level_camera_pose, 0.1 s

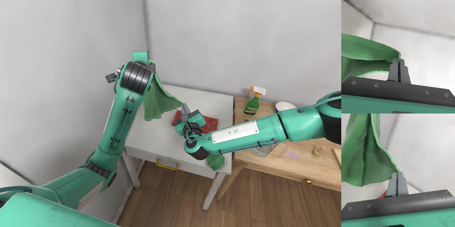R 59 462 516, -15 0 99, 83 -55 13, 2. L -98 291 570, -4 29 96, 0 -96 29, 3. Base. Head 16 44. Camera 1586, 0 70 72, 100 0 0
R515616379485500599583445513002 L475573393496529596500404529003 B500500500 E500500

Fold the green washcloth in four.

R513615377484505599577438516000 L470576392501532595501405532001 E501500
